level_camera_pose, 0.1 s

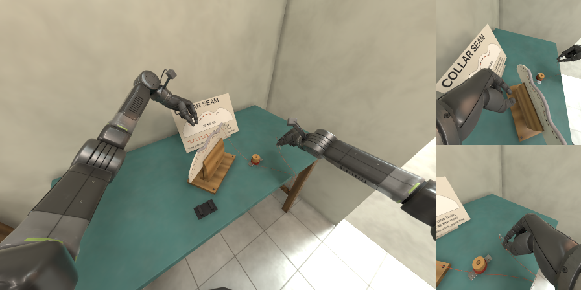R 265 445 533, -43 80 41, 55 -13 83, 0, tips 15 40 124, 16 53 126, 7 44 70, -9 40 63, -22 39 57. L -107 352 563, 47 77 -43, -42 -23 -88, 1, tips 15 -35 124, 16 -58 126, 6 -44 75, -10 -40 66, -21 -39 59. Base. Head 14 35. Camera 577, -1 65 76, 100 2 0
R566611383457580541555487583000t500500500i500500500m500500500r500500500l500500500 L473588391547577457458477412001t500500500i500500500m500500500r500500500l500500500 B500500500 E500500

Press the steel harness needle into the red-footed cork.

R558614384443570543554492584000t500504499i500498499r500500501
